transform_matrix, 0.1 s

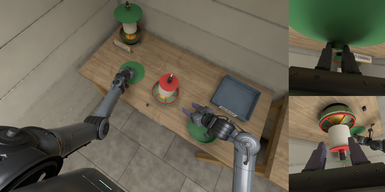R 499 -68 234, 35 61 -71, -87 50 0, 50. L 621 414 41, 73 22 -64, -30 96 0, 25. Base. Camera 207 30 907, 31 19 -93, 54 -84 0
right matrix: -0.353 -0.868 0.349 0.499 -0.616 0.496 0.612 -0.068 -0.705 0.001 -0.710 0.234; gripper: 0.050
left matrix: -0.615 -0.296 0.731 0.621 -0.192 0.955 0.225 0.414 -0.765 -0.002 -0.645 0.041; gripper: 0.025
base: 0.000 0.000 0.000

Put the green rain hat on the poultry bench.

right matrix: -0.353 -0.868 0.349 0.499 -0.616 0.496 0.612 -0.067 -0.705 0.001 -0.710 0.234
left matrix: -0.616 -0.295 0.730 0.621 -0.191 0.955 0.225 0.414 -0.764 -0.001 -0.645 0.041; gripper: 0.046
